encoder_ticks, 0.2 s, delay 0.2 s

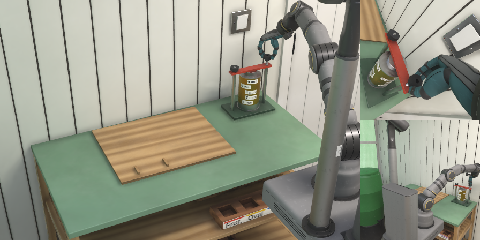R joints 15 46 -11 46 40 68 -61, 634 -110 213, 0 0 -100, 85 52 0, 24, tips 12 20 104, 18 57 105, 3 56 106. Torso joints 574. Base. Camera -918 964 1096, 77 -36 -53, -42 -91 -1
2214,2566,1919,2577,2500,2823,1357,24,12,20,104,18,57,105,3,56,106,574,0,0,2048

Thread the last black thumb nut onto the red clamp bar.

2213,2563,1923,2606,2502,2801,1342,9,13,33,101,17,48,104,4,51,104,574,0,0,2048
